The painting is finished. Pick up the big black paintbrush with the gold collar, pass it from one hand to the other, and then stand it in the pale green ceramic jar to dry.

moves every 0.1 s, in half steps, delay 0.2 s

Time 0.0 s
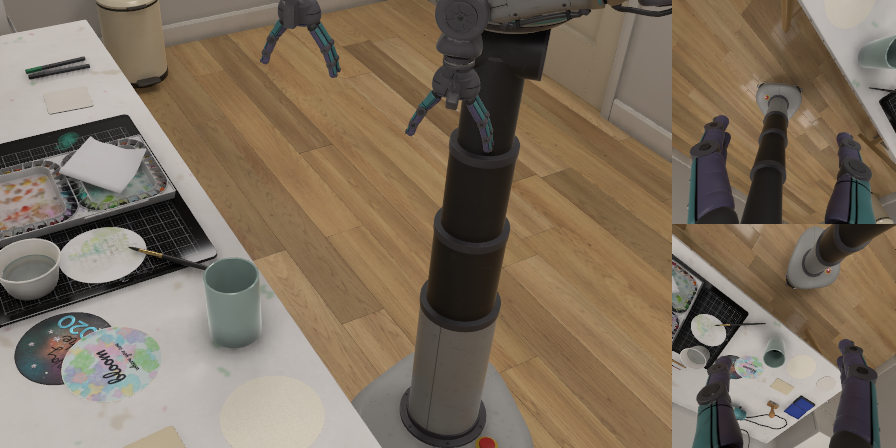C538 R490627499500600500596500472083t500450596i508549597m492549597e514539520 L538636470500600500404500528083t500550596i508451597m492451597e590576461

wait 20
R493500499500502503500
R484502497501506508500
R474502496500508516500e498504490
R464502493499510520500e494504492
R455502491498514524500e495508485
R448502487494516529500e498510480
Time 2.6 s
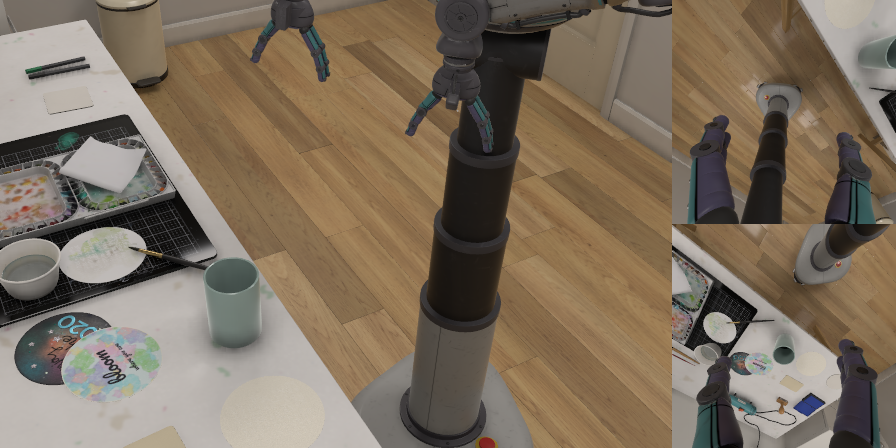C538 R484628498490599500594510467083t500450596i508549597m492549597e513539518 L538636469500600500404500527083t500550596i508451597m492451597e590576461

R442500479490516531500e498512477
R438496474486518532500e497514476
R435492468480518533500e496514473
R437490463474516530500e495516472
R440488459467516527500
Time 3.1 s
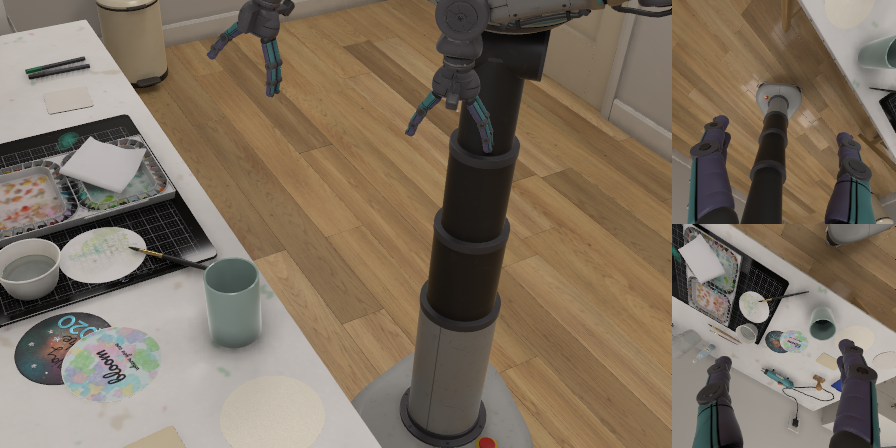C538 R467627492462592493581530450083t500450596i508549597m492549597e512543511 L538636470500600500404500527083t500550596i508451597m492451597e590576461

R445488456463516521500
R450486457461516514500e496520473
R456486460458514506500e495520475
R464486462456512497500e494520476
R470488467458514491500e493520478
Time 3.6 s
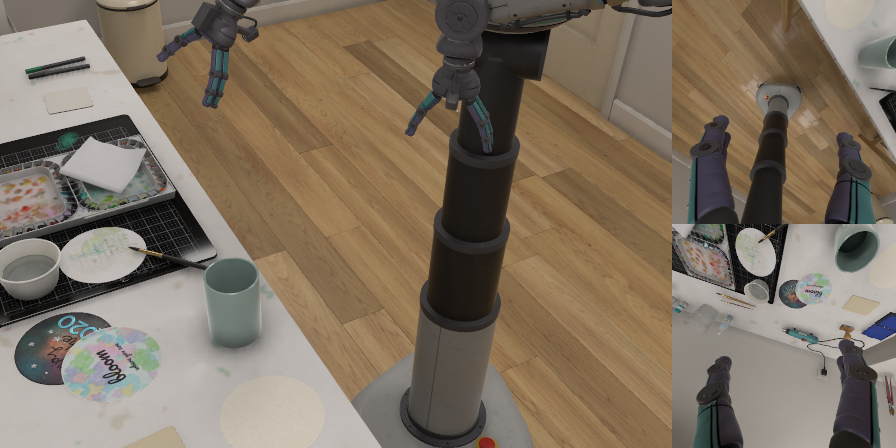C538 R453624480445578471568522430083t500450596i508549597m492549597e510548504 L538636469500600500404500527083t500550596i508451597m492451597e590576461

R476492472463514482500e493520481
R484494479467514474500e493520481
R490498487472516468500e494518482
R495502493480518465500e493518484
R502506501488520458500e493520484
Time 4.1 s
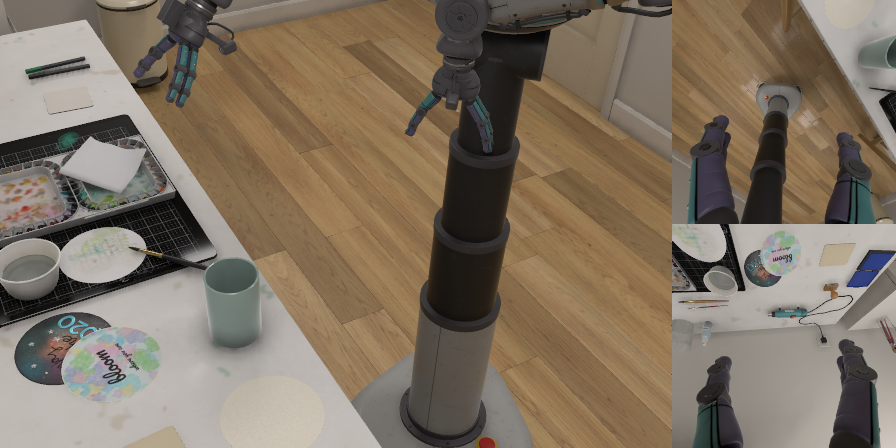C538 R447622472454575452558485420083t500450596i508549597m492549597e508553499 L538636469500600500404500527083t500550596i508451597m492451597e590576461

R505510510495522456500e493520484
R507512519502526457500e493520486
R509512526509530458500e492518488
R510510532514532459500e492518488
R510508535518534463500
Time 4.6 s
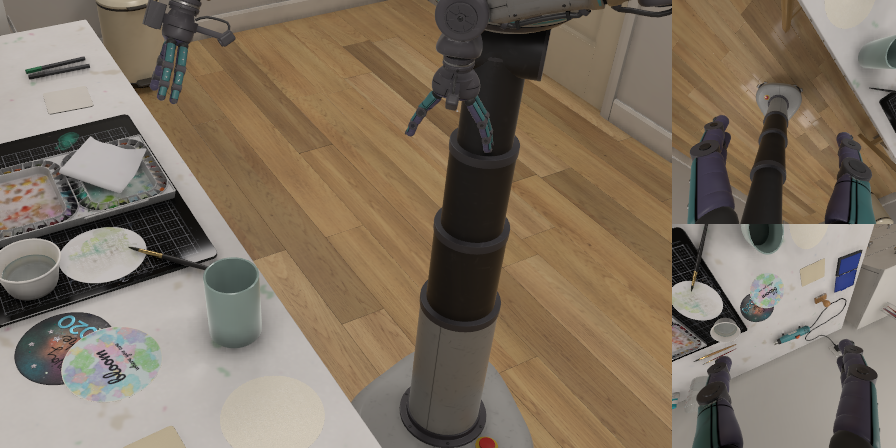C538 R449625476476588459528466410083t500450596i508549597m492549597e506558495 L538636470500600500404500528083t500550596i508451597m492451597e590576461

R509506539522536468500
R507504538523536473500
R507500538524534478500
R506498536523532483500
R505496531522528487500
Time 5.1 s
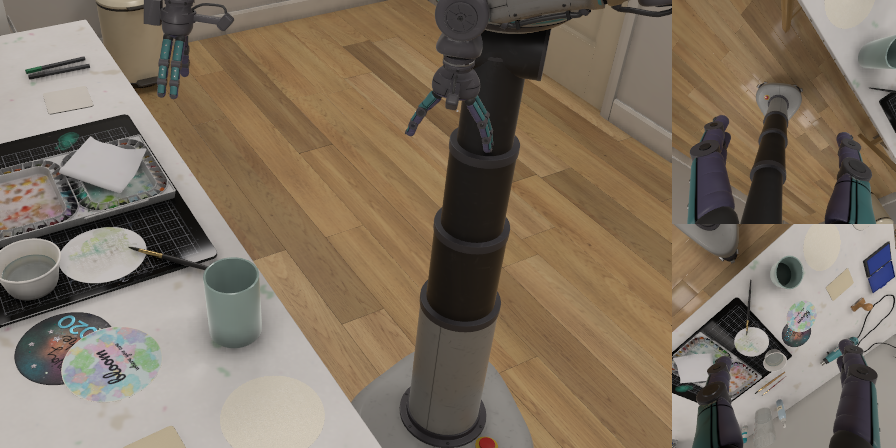C538 R451627486493598483489482402083t500450596i508549597m492549597e505562492 L538636470500600500404500527083t500550596i508451597m492451597e590576461

R505496525519524490500e497506497
R504496520514520493500
R501496514510514495500
R501498508507506498500
hold
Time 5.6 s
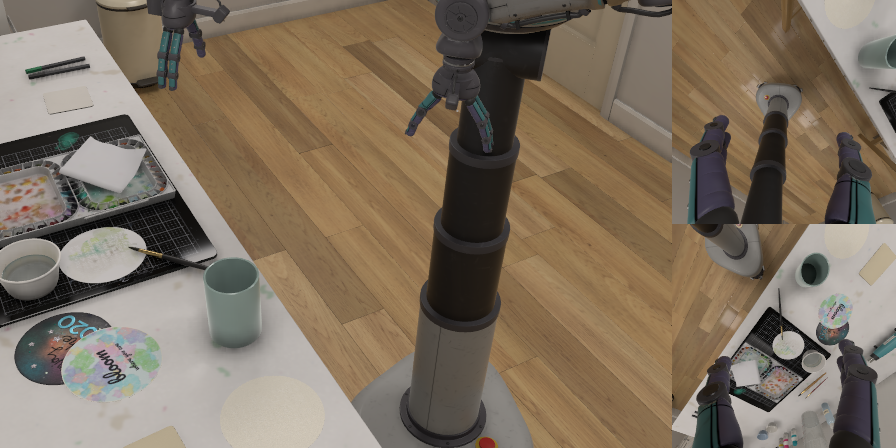C538 R452626493500600499468499405083t500450596i508549597m492549597e505564491 L538636470500600500404500527083t500550596i508451597m492451597e590576461

R502500501500500500500
hold
hold
hold
R500504500 L502504501
R500512500e499510502 L502512501e500512500
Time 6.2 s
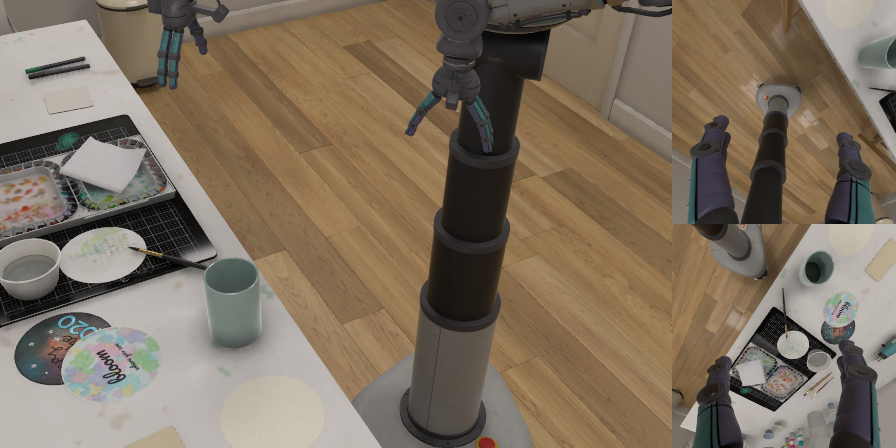C538 R452626493500600500467500405083t500450596i508549597m492549597e505565491 L538636469500600500404500527083t500550596i508451597m492451597e590576461

R500520500e500522503 L500520500e500524500
R500528500e502532501 L500528500e500532500
R500536500e500538500 L500536500e500536500
R500544500e498542499 L500544500e498542499
R500550500e497544497 L500550500e498546499
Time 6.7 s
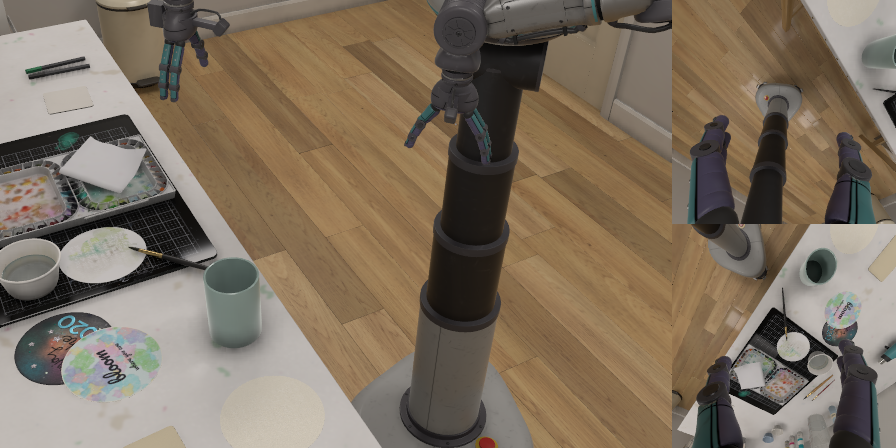C538 R452633493500600500467500405083t500450596i508549597m492549597e505571491 L538643470500600500404500527083t500550596i508451597m492451597e590583461

R502548501e498542499 L500548500e498544499
R502542501e500540500 L500542503e500540500
R500538500e500540500 L500538503e500538500
R500538500e500540500 L500538500e500538500
R500538500e500538500 L500538500e500538500
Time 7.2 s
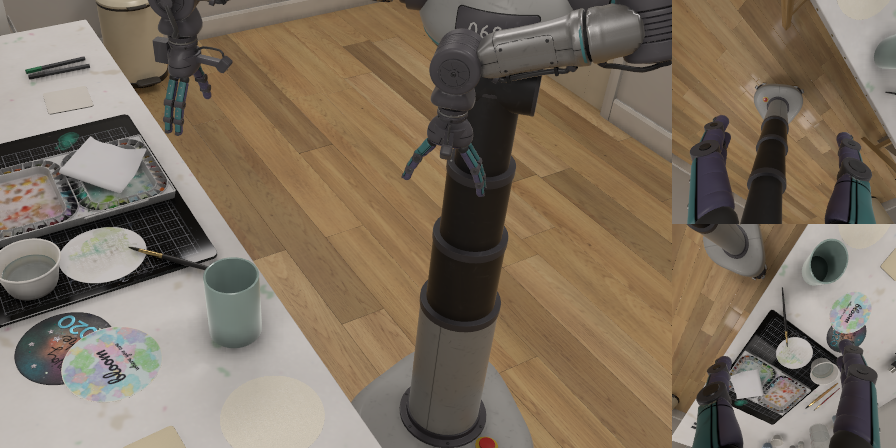C538 R452645493500600500467500405083t500450596i508549597m492549597e504583491 L538656470500600500404500527083t500550596i508451597m492451597e590594461

R502536501e500538500 L500536500e500538500
R502534501e502538501 L500534500e500538500
R500538500e500540500 L500538500e500540500
R500540500e500540500 L502540501e500540500
R500542500e500540500 L502542501e500540500
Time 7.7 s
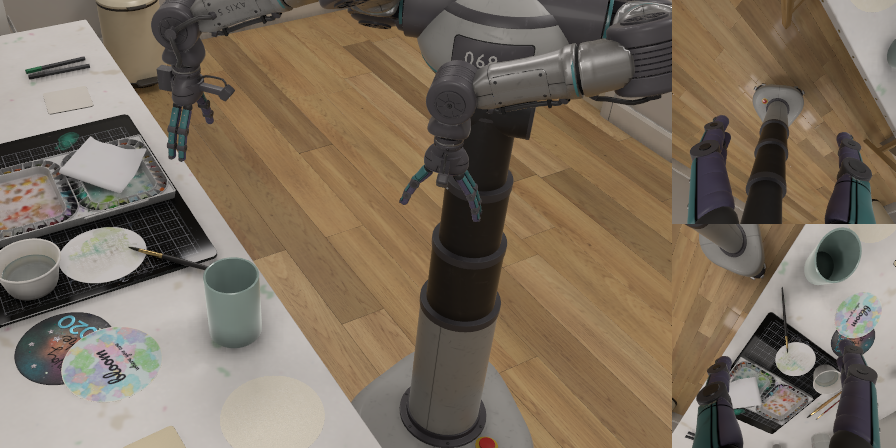C538 R452656493500600500467500405083t500450596i508549597m492549597e504593491 L538666470500600500404500528083t500550596i508451597m492451597e590605461

R500540500e500540500 L500540500e500540500
R499538502e500540500 L500538500e500540500
R500536503e500540500 L500538500e500540500
R502540501e500540500 L500540500e500540500
R500540500e500540500 L500538500e500540500
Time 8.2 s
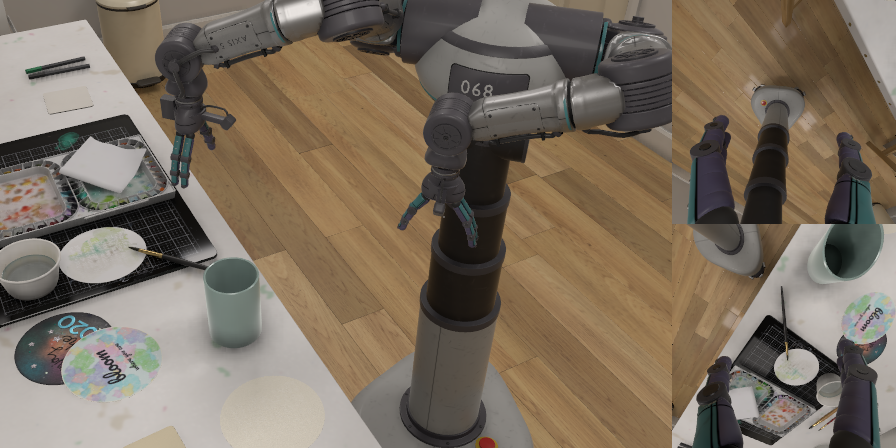C538 R452667493500600500467500405083t500450596i508549597m492549597e504604491 L538677470500600500404500527083t500550596i508451597m492451597e590616461

R500540500e500540500 L500540500e500540500
R500538500e500538500 L502538501e500540500
R500538500e500538500 L502538501e500538500
R500536500e502538501 L500536500e500538500
R502538501e502540501 L500538500e500540500
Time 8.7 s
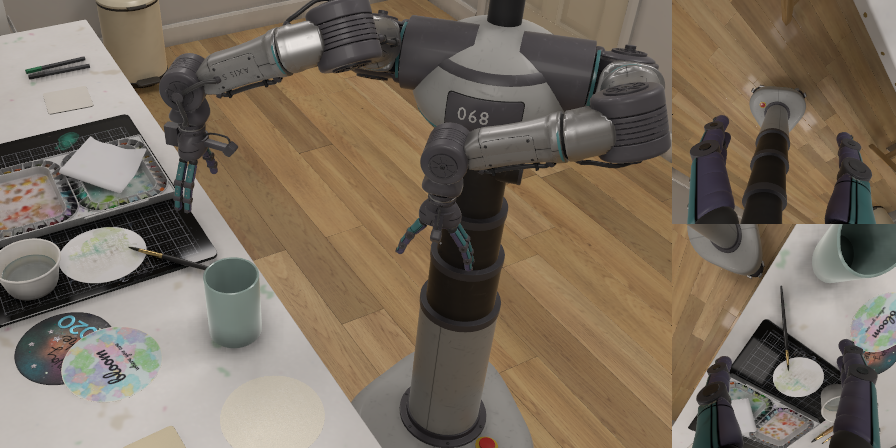C538 R452678493500600500467500405083t500450596i508549597m492549597e504615491 L538688470500600500404500527083t500550596i508451597m492451597e590627461

R502540501e500542500 L500542500e500542500
R500540500e500542500 L500540500e500540500
R500542500e500542500 L500542500e500542500
R500542500e500542500 L502542501e500542500
R500540500e500540500 L500538503e500540500
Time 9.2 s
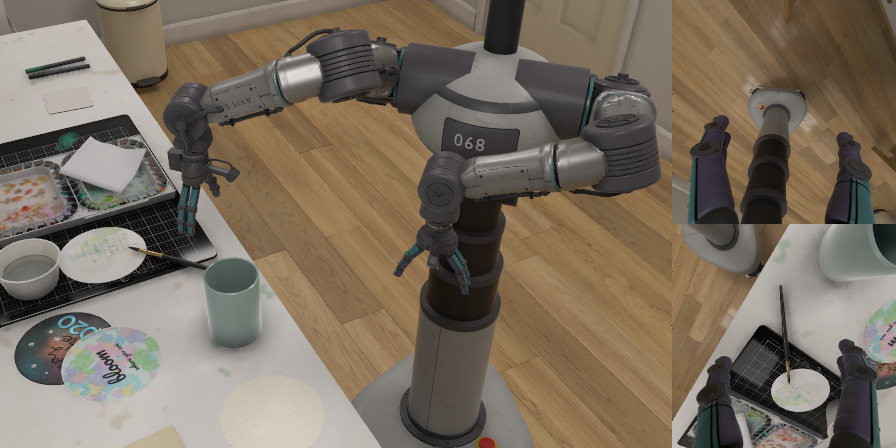C538 R452689493500600500467500405083t500450596i508549597m492549597e504627491 L538699469500600500404500528083t500550596i508451597m492451597e590638461

R500534500e502538501 L500532500e500536500
R502526501e503534503 L500526500e502532501
R502516501e503522503 L500518500e502522501
R500508500 Le500512500
L500504500
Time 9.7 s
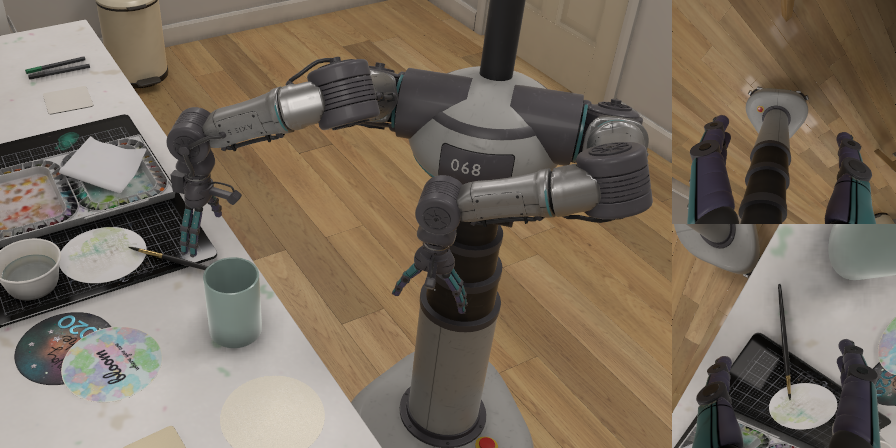C538 R452697493500600500467500405083t500450596i508549597m492549597e505636491 L538708470500600500404500528083t500550596i508451597m492451597e590647461

hold
hold
L499498502499500502500
R499506502t500504500i500496500m500496500 L496486502494506508500t500496500i500504500m500504500
R497510503t500507500i500493500m500493500 L493474502487512515500t500493500i500507500m500507500
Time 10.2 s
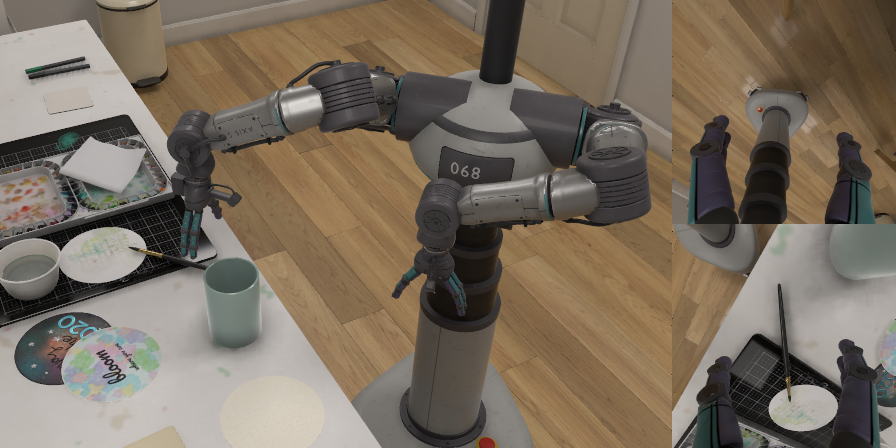C538 R452697493500600500467500405083t500450596i508549597m492549597e505636491 L538708470500600500404500527083t500550596i508451597m492451597e590648461

R495512503t500510497i500490497m500490497 L489466501483516520500t500490497i500510497m500510497
R495512503t500510493i500490493m500490493 L489462501481516523500t500489493i500510493m500510493
R496514502t500509492i500490491m500490491 L487462500479516524500t500491492i500511491m500511491
R496514502t500508491i500490491m500490491 L487460500479518524500t500492491i500510491m500510491
R495514503t500509493i500491493m500491493 L487460500479518524500t500492493i500510493m500510493
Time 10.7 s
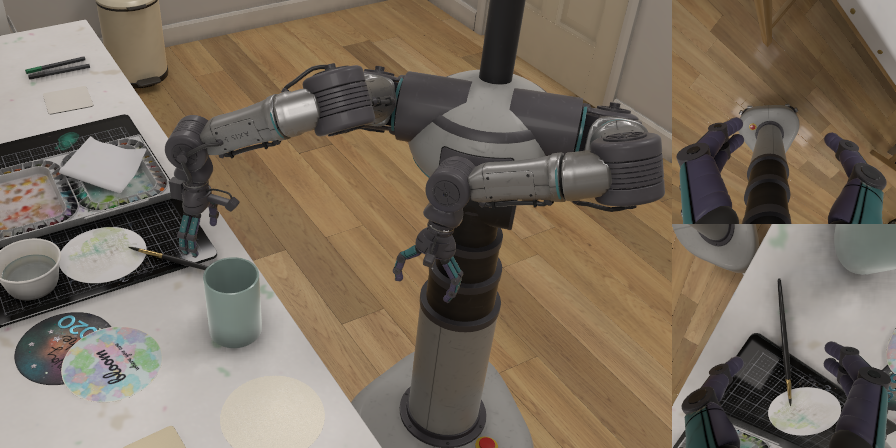C538 R451701494500600500467500406058t500464591i508534591m492534591e503638491 L535699469480597485410488541058t500536591i508466591m492466591e595641463

R495514503t500510496i500490496m500490496 L487460500479518524500t500490496i500510496m500510496
R496516502t500509498i500490498m500490498 L487460500479518524500t500491498i500509498m500509498
R496516502t500509500i500495500m500495500 L489462501479518524500t500492500i500503500m500503500
R496516502t500506500i500495500m500495500 L486460501479518524500t500497500
R496516502t500502500i500496500m500496500 L486460501479518524500t500495499i500504499m500504499
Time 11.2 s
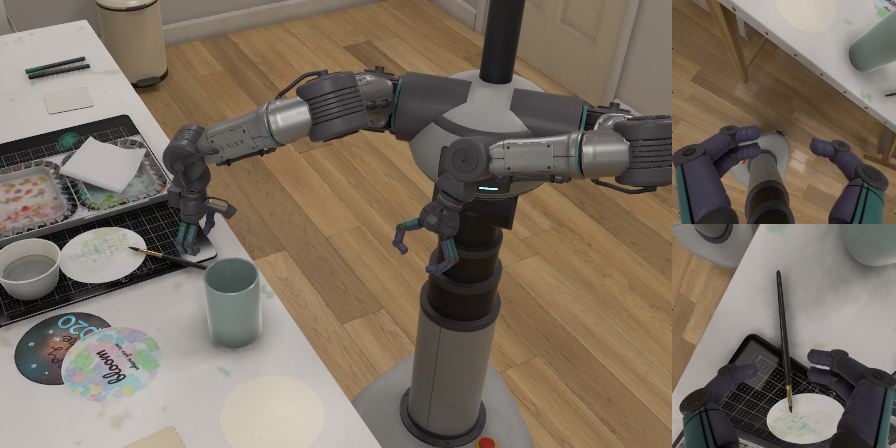C538 R450705494500600500467500405031t500478584i508520585m492520585e501640490 L531688469455585473422478559031t500523584i508479585m492479585e601636464

R496516502 L487462500479518524500t500503500i500502500m500502500
R497516503t500501500 L487462500479518524500t500501500
R499516502t500503500 L487460500479518524500t500497499i500504499m500504499
R499516502t500503498i500496498m500496498 L487460500479518524500t500487495i500510496m500510496
R499514502t500501500i500499500m500499500 L487462500479518524500t500499500i500501500m500501500
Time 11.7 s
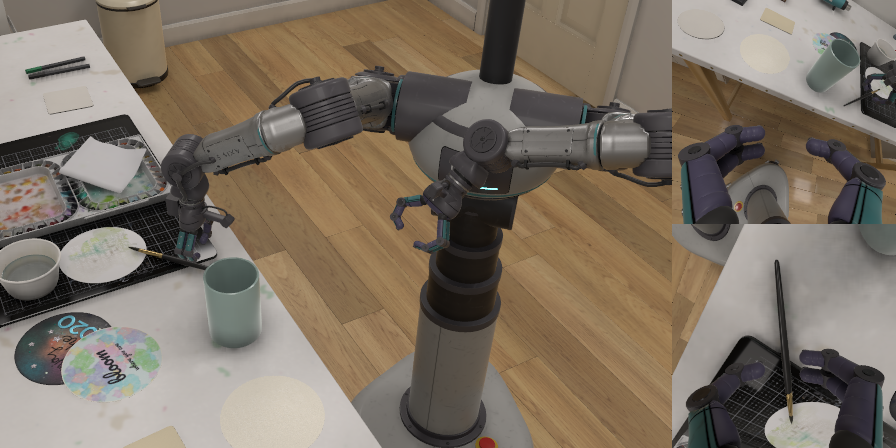C538 R449709495500600500467500405023t500481584i508516585m492516585e499642490 L527677469432566467440476576027t500521584i508482584m492482584e607635465

R497514500t500501500i500499500m500499500 L486462498481518526500i500496501m500496501
R498514499i500501501m500501501 L486462498481518526500i500494502m500494502
R500512500 L487462497479518524500
R500512500 L487460500478518526500
R500512500i500501500m500501500 L487460500478518526500
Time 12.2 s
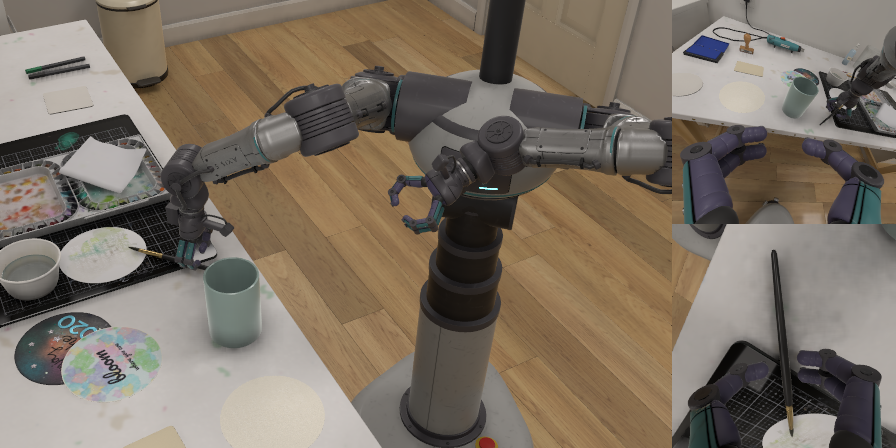C538 R448713495500600500467500406020t500483584i508515585m492515585e497644490 L523666469414542470459480589026t500519584i508482584m492482584e611638463

R500510500 L486462498479518524500
R500510500 L485462496479516524500
R499510502 L486462498479518524500
R499510502 L487462500481518523500
R502508501 L488466498482516521500
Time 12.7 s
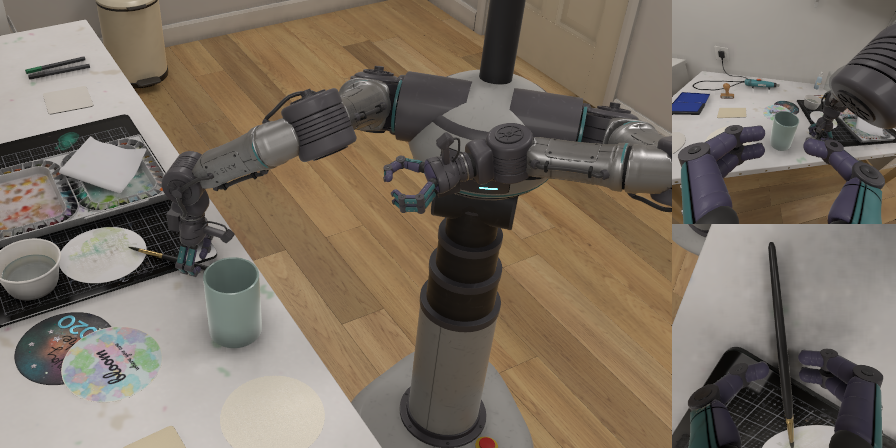C538 R448716495500600500467500405021t500483584i508516585m492516585e496646489 L519655468403515480479492597027t500520584i508481585m492481585e613644461

R502508501 L490472497484512518500
L494484498492508512500
hold
L500498503499500502500
R500500500
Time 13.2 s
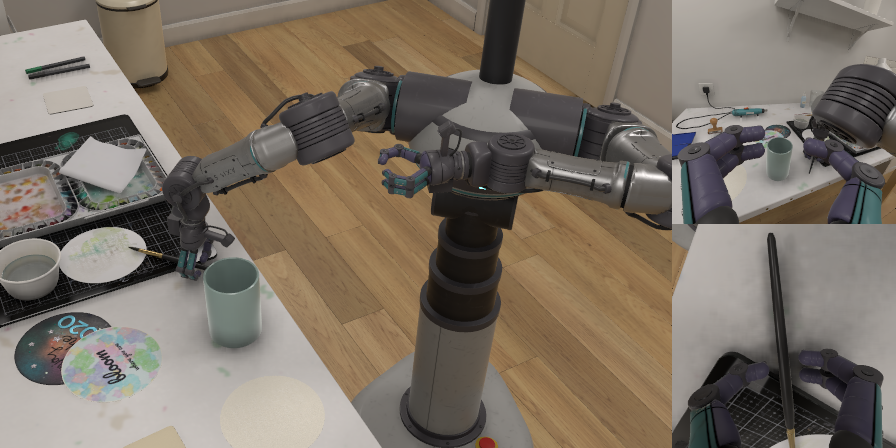C538 R448718495500600500467500405021t500483584i508516585m492516585e496647489 L516649468401500489489500599027t500520584i508481585m492481585e613649459

L500500500
Rt500502500i500498500m500498500
Rt500505500i500495500m500495500
hold
Rt500504500i500495500m500495500
Ri500495500m500495500
Rt500502500i500495500m500495500
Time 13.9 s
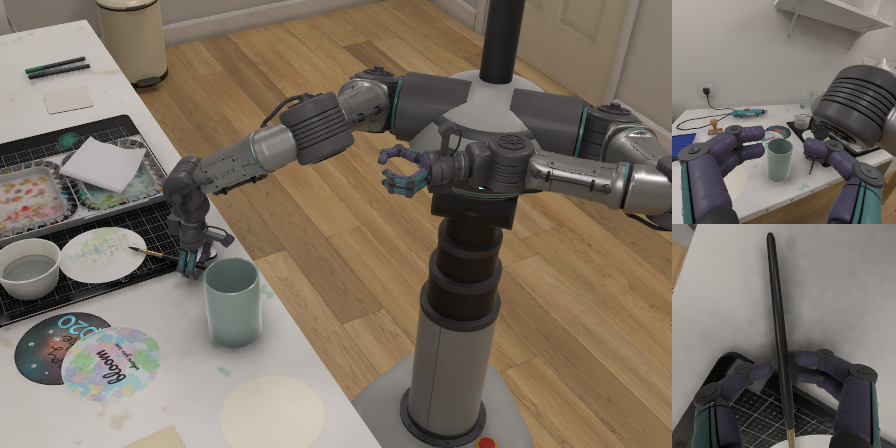C538 R448718495500600500467500405013t500488584i508512585m492512585e496647489 L516649468401500488488500599027t500520584i508481585m492481585e613649459

Rt500503500i500495500m500495500
Rt500503500i500495500m500495500
Rt500499500i500495500m500499500
Rt500502498i500498498m500498498
Rt500506496i500497497m500496497
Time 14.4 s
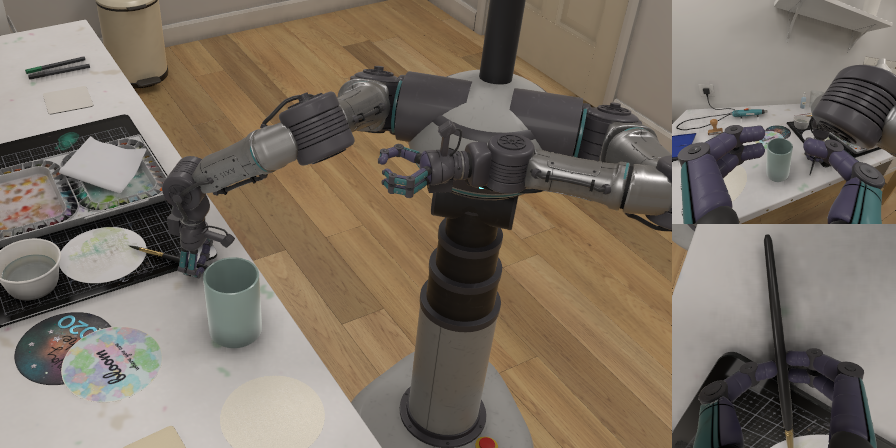C538 R448718495500600500467500405005t500490585i508506586m492506586e496647489 L516649468401500488488500599027t500520584i508481585m492481585e613649459

Rt500508494i500496496m500494496
R500496500t500507496
R503482500499500502500t500507496i500494496m500493496 L499500502
R504464498497496503500i500494497 L496500502
R507448495492490506500 L494498500
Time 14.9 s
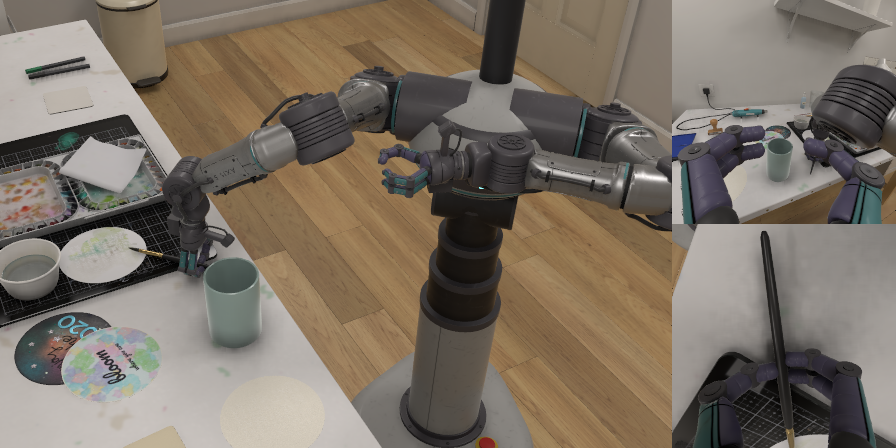C538 R448717495500600500467500405003t500491583i508505584m492506585e497646489 L516649468401500488488500599027t500520584i508481585m492481585e613649459

R510440495489486509500
R513440490486482514500 L497500500
R516442490481478516500 L494500500
R518448489480476517500e532446527 L493500499
R518454489479474519500e531450529 L493498499
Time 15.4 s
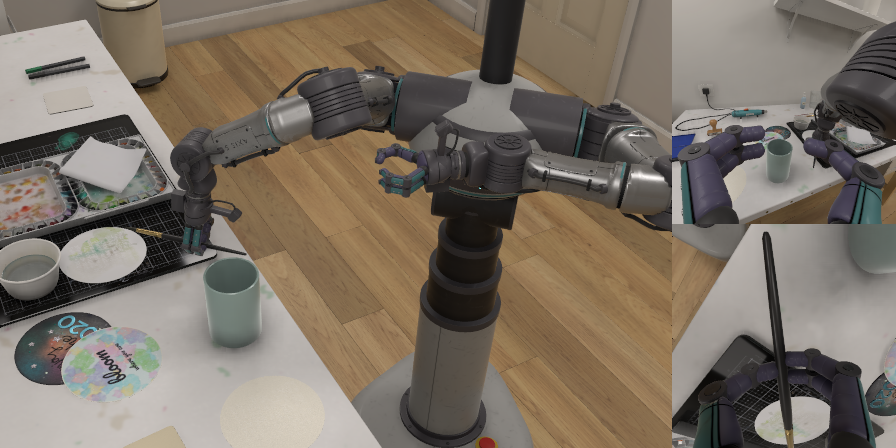C538 R451703493491599489480488403003t500491583i508505584m492506584e505634492 L515649468401500488488500599027t500520584i508481585m492481585e611649459

R518460489479474519500e528458529 L494500500
R518464489480474517500 L494500500
R518466489480474517500 L493500499
R518468489479474519500 L493498499
R518472489479474519500 L493498499
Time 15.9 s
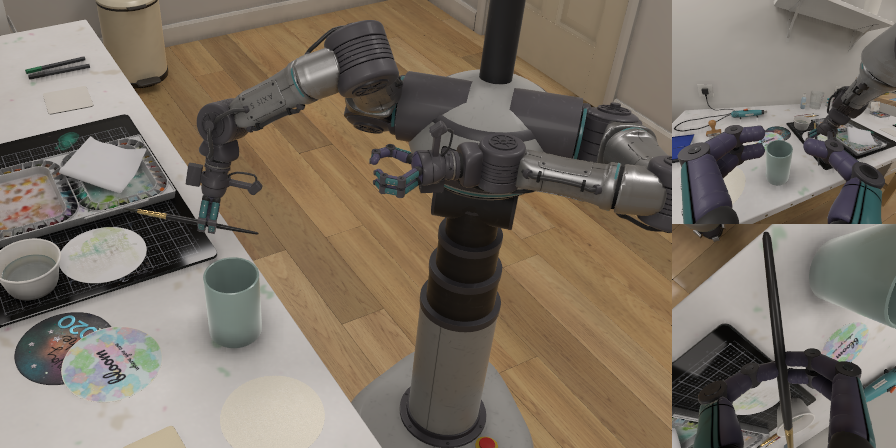C538 R455691489480592467507468406003t500491583i508505584m492506584e512623500 L513649468401500488488500599027t500520584i508481585m492481585e609649458

R516472487479474519500 L493500499
R516474487479474519500 L492500501
R518476489479474519500 L492500501
R518478489479474519500 L493500499
R518478489479474519500 L491500498
